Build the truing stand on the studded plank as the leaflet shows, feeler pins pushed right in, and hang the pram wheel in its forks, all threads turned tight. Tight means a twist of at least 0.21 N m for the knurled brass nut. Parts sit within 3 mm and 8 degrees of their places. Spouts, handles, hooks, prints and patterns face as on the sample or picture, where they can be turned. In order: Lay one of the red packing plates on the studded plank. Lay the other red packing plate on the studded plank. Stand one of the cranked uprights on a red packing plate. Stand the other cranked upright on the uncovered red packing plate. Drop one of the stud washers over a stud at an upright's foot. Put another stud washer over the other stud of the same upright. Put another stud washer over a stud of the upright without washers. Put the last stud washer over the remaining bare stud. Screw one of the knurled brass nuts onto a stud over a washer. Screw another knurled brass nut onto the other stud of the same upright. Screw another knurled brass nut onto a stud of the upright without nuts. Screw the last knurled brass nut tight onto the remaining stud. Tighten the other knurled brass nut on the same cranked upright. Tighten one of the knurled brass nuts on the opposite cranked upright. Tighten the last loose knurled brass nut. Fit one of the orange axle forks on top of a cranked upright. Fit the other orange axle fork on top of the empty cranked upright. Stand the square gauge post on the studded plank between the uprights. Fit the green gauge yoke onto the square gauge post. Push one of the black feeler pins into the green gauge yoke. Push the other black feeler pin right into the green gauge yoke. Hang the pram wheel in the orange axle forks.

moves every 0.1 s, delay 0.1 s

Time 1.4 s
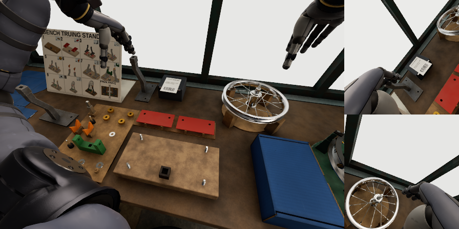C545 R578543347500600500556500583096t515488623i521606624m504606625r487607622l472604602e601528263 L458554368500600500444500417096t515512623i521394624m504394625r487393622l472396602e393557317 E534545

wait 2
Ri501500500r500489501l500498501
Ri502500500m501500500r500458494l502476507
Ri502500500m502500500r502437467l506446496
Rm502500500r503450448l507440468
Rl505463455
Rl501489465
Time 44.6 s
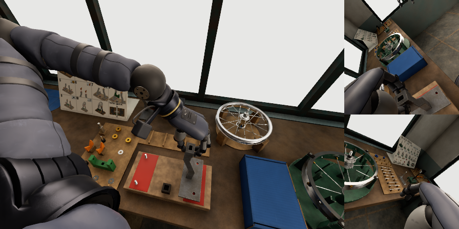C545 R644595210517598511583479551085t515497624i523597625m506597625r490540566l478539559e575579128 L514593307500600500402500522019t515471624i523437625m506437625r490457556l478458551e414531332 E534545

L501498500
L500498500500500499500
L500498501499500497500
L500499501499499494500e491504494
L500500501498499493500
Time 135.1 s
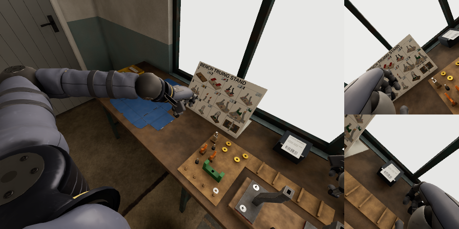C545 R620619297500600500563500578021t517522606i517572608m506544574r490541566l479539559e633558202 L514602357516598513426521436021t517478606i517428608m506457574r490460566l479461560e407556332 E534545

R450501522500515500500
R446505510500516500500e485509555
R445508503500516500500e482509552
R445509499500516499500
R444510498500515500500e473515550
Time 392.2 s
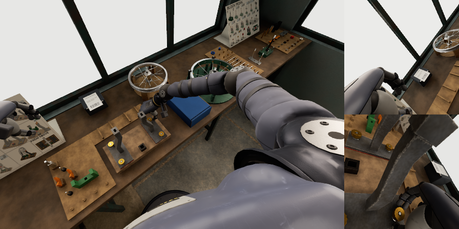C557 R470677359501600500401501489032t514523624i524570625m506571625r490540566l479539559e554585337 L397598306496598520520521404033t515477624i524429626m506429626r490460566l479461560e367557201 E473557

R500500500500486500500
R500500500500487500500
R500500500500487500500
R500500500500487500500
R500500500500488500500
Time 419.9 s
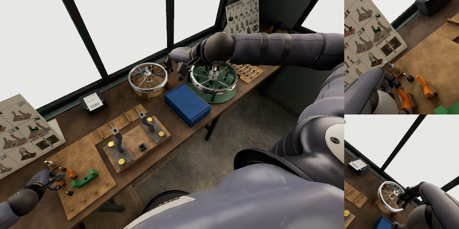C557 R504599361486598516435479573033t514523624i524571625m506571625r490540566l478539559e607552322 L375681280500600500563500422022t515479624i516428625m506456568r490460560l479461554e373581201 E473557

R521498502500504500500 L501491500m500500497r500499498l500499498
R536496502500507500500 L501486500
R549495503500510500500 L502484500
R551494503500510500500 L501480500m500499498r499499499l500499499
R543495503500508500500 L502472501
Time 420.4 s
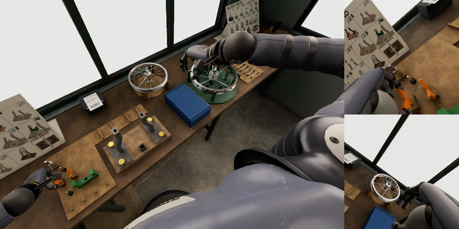C557 R521597362488598517444479580033t514523624i524571625m506571625r490540566l478539559e616551311 L375675280500600500563500422022t515479624i516428625m506456564r491459557l479460552e372579199 E473557

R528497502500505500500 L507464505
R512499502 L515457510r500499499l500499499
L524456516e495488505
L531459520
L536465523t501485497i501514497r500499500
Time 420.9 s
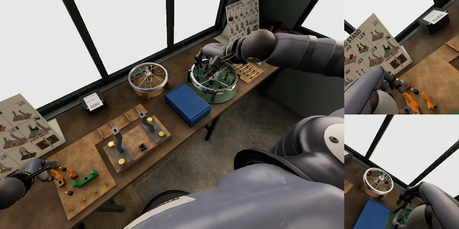C557 R531596363489598518448479583033t514523624i524571625m506571625r490540566l478539559e622549301 L383654285500600501563501422007t516469622i517438623m506455563r490458556l478458551e370571198 E473557

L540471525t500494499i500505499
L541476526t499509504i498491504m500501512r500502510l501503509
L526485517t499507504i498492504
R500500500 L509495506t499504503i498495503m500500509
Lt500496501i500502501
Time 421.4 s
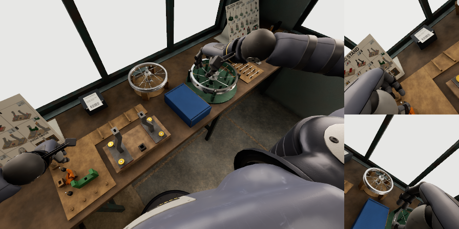C557 R530596363489598518448479583033t514523624i524571625m506571625r490540566l478539559e622549300 L400642296500600500563500422007t515469624i516436625m506457573r490460565l479461559e370576210 E473557

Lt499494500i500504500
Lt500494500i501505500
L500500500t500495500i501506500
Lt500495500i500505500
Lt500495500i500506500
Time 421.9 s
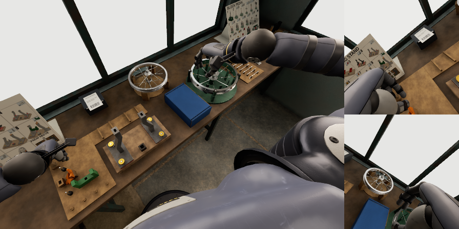C557 R531596363489598518448479583033t514523624i524571625m506571625r490540566l478539559e622549301 L400642296500600500563500422000t515461625i516443626m506456574r490460566l479461560e370576211 E473557

L496506497500499500500t500511500i499492500
L489516491501498498500t500521500i499482500
L482528485501496496500t500526500i499479500
L475538481502494494500i500482499
L472544479503493493500i500490499
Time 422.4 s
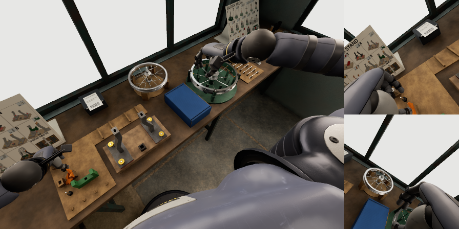C557 R531596363489598518448479583033t514523624i524571625m506571625r490540566l478539559e622549301 L395651292504600501566498425025t515481625i515427626m506456574r490460566l479461560e370576207 E473557

L471546478503493492500
L477543482502494494500
L486538489501496496500
L493526495e502507503
L498512498
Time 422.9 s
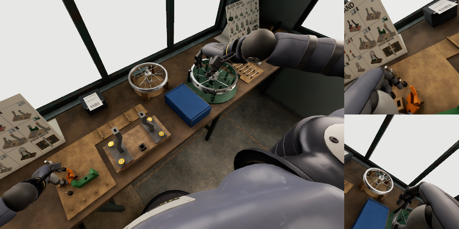C557 R531596363489598518448479583033t514523624i524571625m506571625r490540566l478539559e622549301 L384673283514599505573493432034t515487625i515419625m506456574r490460566l479461560e372579199 E473557

hold
hold
hold
L500508501499500500500
L500517501498500500500
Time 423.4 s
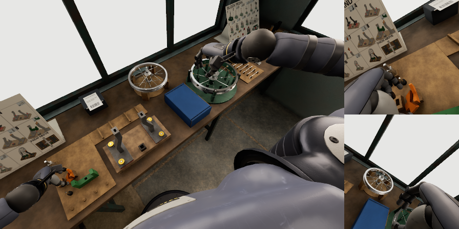C557 R531596363489598518448479583033t514523624i524571625m506571625r490540566l478539559e622549301 L383674283514599506573494432034t515487625i515419625m506456574r490460566l479461560e372580200 E473557

L501521501498501500500
L500519500
L500514500499500500500
L500509499
hold
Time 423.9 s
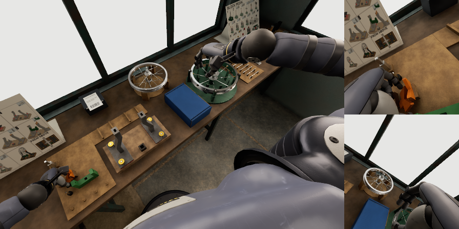C557 R531596363489598518448479583033t514523624i524571625m506571625r490540566l478539559e622549301 L383684283514599503573491432034t515487625i515419625m506456574r490460566l479461560e374585203 E473557

hold
hold
Lt500494499i500505500
hold
Lt500494500i500505500
Lt500496500i500504500
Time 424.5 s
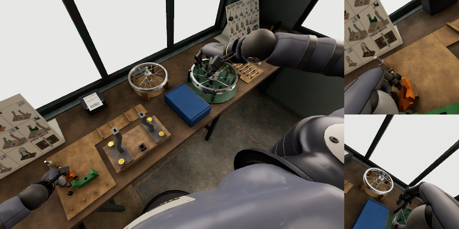C557 R531596363489598518448479583033t514523624i524571625m506571625r490540566l478539559e622549301 L383684283514599503573491432027t515482624i515424625m506456574r490460566l479461560e375585204 E473557

Lt500497500i500504500
Lt500501500i500501500
Lt500494499i500506499m500500499r500500499l500500499
Lt501487498i501512498m500500497r500500497l500500497
Lt501483497i502516497
Lm500500497r500500497l501500497
Lt501483496i502517496m500500497r500500497l501499497
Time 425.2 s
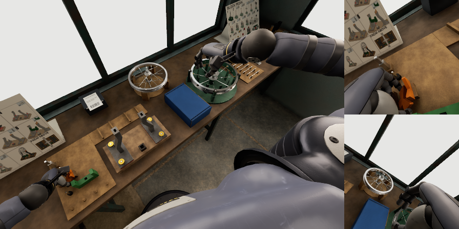C557 R531596363489598518448479583033t514523624i524571625m506571625r490540566l478539559e622549301 L383684283514599503573491432022t515479624i515427625m506456572r490460563l479461557e375585204 E473557

Lm500500497
Lm500500497r500500497l500500498
Lm500500497l500500498
Lm500500497r500499497l500500498
L500497500
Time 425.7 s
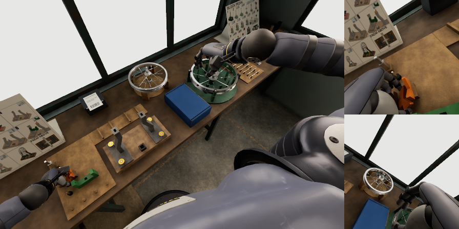C557 R531596363489598518448479583033t514523624i524571625m506571625r490540566l478539559e622549301 L383684283514599503573491432022t515478624i515427625m506456567r490460559l479460553e375585204 E473557

L498493499m500500497l500499499
L496489498m500499498r500499499l500499499
L495488497
L495487497
L495487497m500499499r499499499l500499499
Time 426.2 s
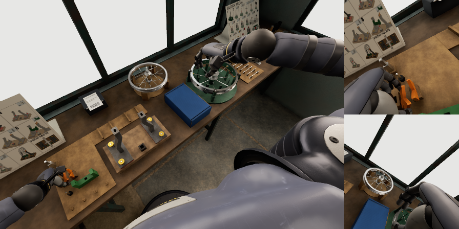C557 R531596363489598518448479583033t514523624i524571625m506571625r490540566l478539559e622549301 L382680282514599503573492432022t515478624i515427625m506455564r490458557l479459552e374583202 E473557

L494486497
L493484497501500500500
L499477500502500498500
L509467506504501496500
L520461512506501494500e496484494
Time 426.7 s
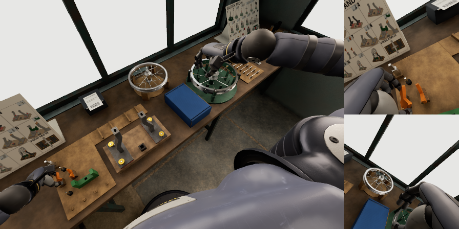C557 R531596363489598518448479583033t514523624i524571625m506571625r490540566l478539559e622549301 L381670282516599505572492432023t515478624i515427625m506455563r490458556l478458551e372577198 E473557

L529463517508501492500e496486497
L534466520510502491500
L536468521511502490500
L536469521512502489500
L537470521513502488500
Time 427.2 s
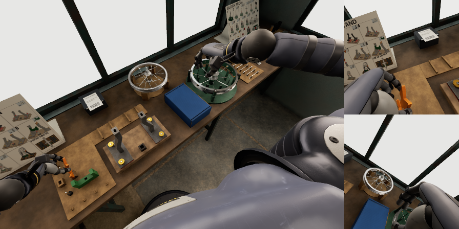C557 R531596363489598518448479583033t514523624i524571625m506571625r490540566l478539559e622549301 L397651292531593521569493428023t515478624i515427625m506455563r490458556l478458551e370572196 E473557

L538471521513502488500
L538471522513502488500
L537471522513502488500
L537471522513502489500
L538471522512502489500e503515514
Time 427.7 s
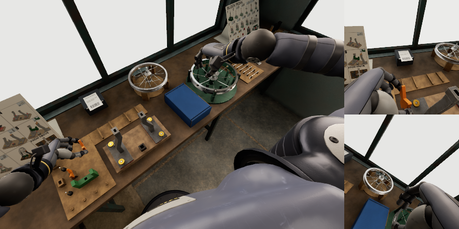C557 R531596363489598518448479583033t514523624i524571625m506571625r490540566l478539559e622549301 L418635304551577539565496424023t515478624i515427625m506455563r490458556l478458551e371576198 E473557

L538472522511502489500e504517517
L539474523510502491500e507521521
L540478524509502492500e511527525
L534490521507501494500e513528522
L522509513505500496500e513525512
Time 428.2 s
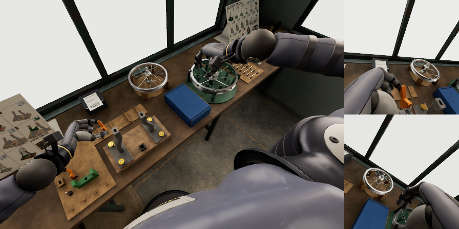C557 R531596363489598518448479583033t514523624i524571625m506571625r490540566l478539559e622549301 L439621317564559550562499421023t515478624i515427625m506455563r490458556l478458551e375586208 E473557

L510516506
L503511501501500499500
hold
hold
hold
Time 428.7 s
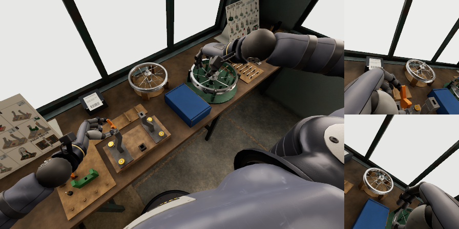C557 R531596363489598518448479583033t514523624i524571625m506571625r490540566l478539559e622549301 L443626320565555552562500422023t515478624i515427625m506455563r490458556l478458551e379594212 E473557

L501493500496500504500
L501489500493500508500
L501496500492500509500
L501505500493500508500t503483496r500499500
L500506500
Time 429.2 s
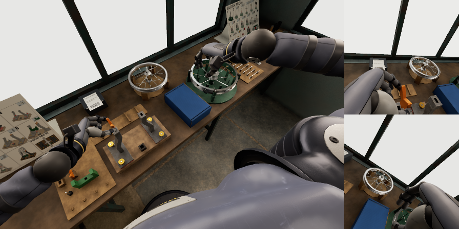C557 R531596363489598518448479583033t514523624i524571625m506571625r490540566l478539559e622549301 L444624319559566546562499422023t515478624i515427625m506455563r490458556l478458551e377591217 E473557

L499502500498500502500
hold
L500500500500500500500
hold
hold
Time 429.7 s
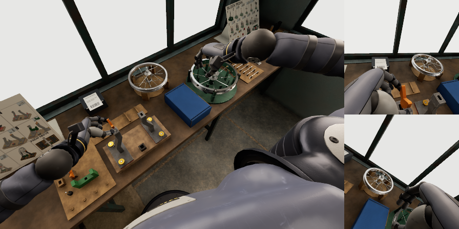C557 R531596363489598518448479583033t514523624i524571625m506571625r490540566l478539559e622549301 L443625319557569545562499422023t516478624i515427625m506455563r490457556l478458551e377591219 E473557

hold
L500502500
L500504500501500501500
L500505500501501502500
L500505500501501501500
L500505500
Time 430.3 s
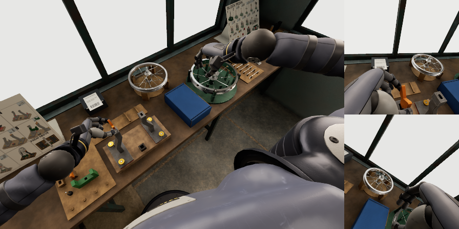C557 R531596363489598518448479583033t514523624i524571625m506571625r490540566l478539559e622549301 L443627320556569545562501421023t516478624i515427625m506455563r490457556l478458551e378592218 E473557

L500505500t501483496
L500504499
L500505499
L500507500
L500499500500500500500t499484496
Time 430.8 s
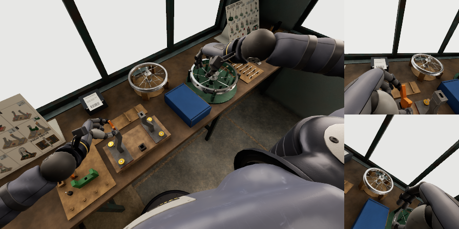C557 R531596363489598518448479583033t514523624i524571625m506571625r490540566l478539559e622549301 L443629320557569545562501421022t517478624i516427625m506455563r490457556l478458551e378593218 E473557

hold
hold
hold
hold
hold
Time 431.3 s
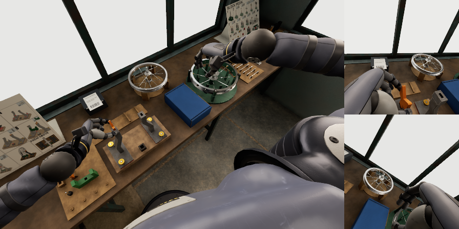C557 R531596363489598518448479583033t514523624i524571625m506571625r490540566l478539559e622549301 L443629319557569545562501421023t515478624i515427625m506455563r490457556l478458551e378593217 E473557

hold
hold
L500500500499500500500
L500498499499500501500
L500498499
L500500500
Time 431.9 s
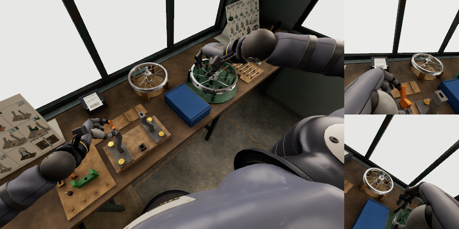C557 R531596363489598518448479583033t514523624i524571625m506571625r490540566l478539559e622549301 L443628319556570545562501421023t515478624i515427625m506455563r490457556l478458551e378592218 E473557

L499502501
L499502500
L499501499
L499500498t502483496
L500500498
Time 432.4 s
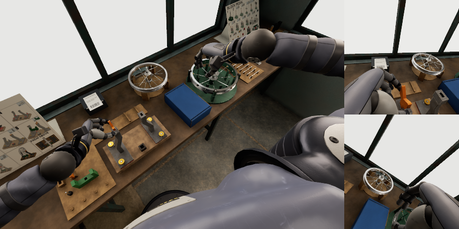C557 R531596363489598518448479583033t514523624i524571625m506571625r490540566l478539559e622549301 L443629319556570545561501421023t515478624i515427625m506455563r490457556l478458551e378592218 E473557

L501500499
L502500500
hold
L502500500
L501500501
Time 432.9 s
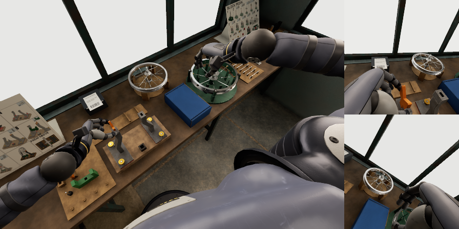C557 R531596363489598518448479583033t514523624i524571625m506571625r490540566l478539559e622549301 L443629319556570545562501421023t515478624i515427625m506455563r490457556l478458551e378593218 E473557

L500500501
L499500501
L499500500
L499501499
hold
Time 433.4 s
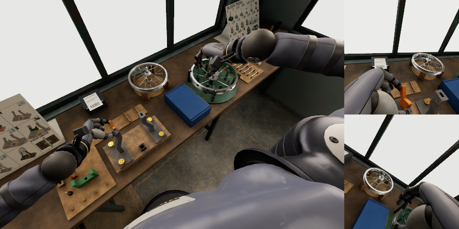C557 R531596363489598518448479583033t514523624i524571625m506571625r490540566l478539559e622549301 L443629320556570545561501421023t515478624i515427625m506455563r490457556l478458551e378593218 E473557

hold
hold
L500501499
L500503499
L500505500
L500506500
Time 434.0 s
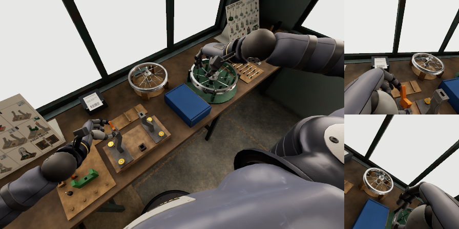C557 R531596363489598518448479583033t514523624i524571625m506571625r490540566l478539559e622549301 L443630319556570545562501421023t515478624i515427625m506455563r490457556l478458551e379593217 E473557

L500506499
L500506499
L500505500
hold
hold
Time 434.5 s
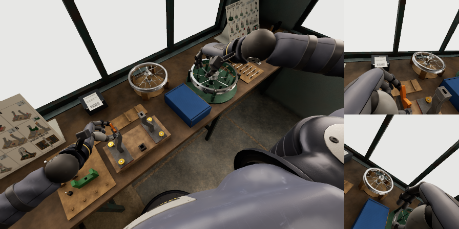C557 R531596363489598518448479583033t514523624i524571625m506571625r490540566l478539559e622549301 L443633319556570545562501421023t515478624i515427625m506455563r490457556l478458551e380595217 E473557

hold
hold
L501501500t502487498i501513498
Lt500496499i500504499
Lt500501500i500499500
Lt499502500i500498500
